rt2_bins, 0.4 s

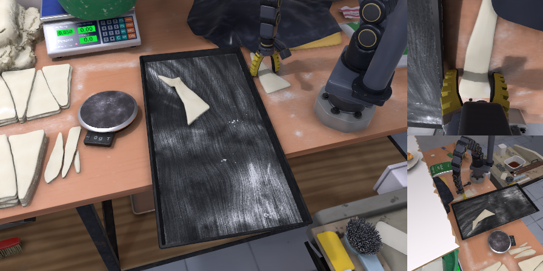R 269 -52 16, -10 10 -99, -66 -75 -1, 56. Camera 2 846 740, 31 -58 -75, -87 -49 1

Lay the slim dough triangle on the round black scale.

0 128 128 128 128 128 126 208
